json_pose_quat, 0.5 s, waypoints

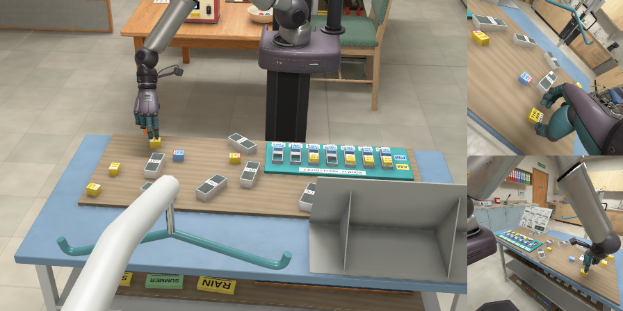R 420 -419 69, 0 0 -100, 99 16 0, 38, tips 15 20 124, 24 73 125, 7 73 125, -10 41 66, -21 40 59. Base. Camera 1992 23 1037, -83 -10 -55, -11 99 0
{"arm": {"position": [0.420, -0.419, 0.069], "rotation": [0.002, -0.647, -0.763, 0.001], "gripper": 0.038, "thumb": [0.015, 0.020, 0.124], "index": [0.024, 0.073, 0.125], "middle": [0.007, 0.073, 0.125], "ring": [-0.010, 0.041, 0.066], "little": [-0.021, 0.040, 0.059]}, "base": [0.000, 0.000, 0.000]}

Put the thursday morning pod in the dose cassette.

{"arm": {"position": [0.420, -0.418, 0.055], "rotation": [0.001, -0.646, -0.763, 0.002]}}
